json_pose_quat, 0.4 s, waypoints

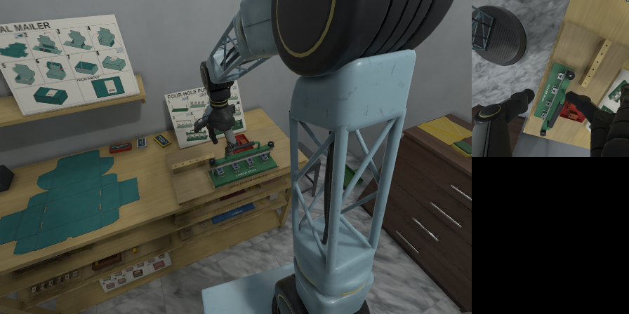R 619 82 1086, 0 0 -100, 90 44 1, 59, tips 0 -43 176, 30 124 157, 0 40 178, -30 123 159. Camera 18 183 1635, 68 -18 -71, -25 -97 0
{"arm": {"position": [0.619, 0.082, 1.086], "rotation": [0.001, 0.529, 0.848, 0.003], "gripper": 0.059, "thumb": [0.000, -0.043, 0.176], "index": [0.030, 0.124, 0.157], "middle": [0.000, 0.040, 0.178], "ring": [-0.030, 0.123, 0.159]}}

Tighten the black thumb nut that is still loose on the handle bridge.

{"done": true}
